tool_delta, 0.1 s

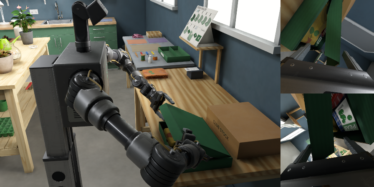R 177 707 1022, -3 39 92, -27 88 -38, 106. L 140 704 1326, 53 28 -80, 37 -93 -8, 106. Base. Camera 1658, -1 41 91, 100 2 0

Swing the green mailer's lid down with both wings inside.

R500499491500500500503 L502503495 B500500500
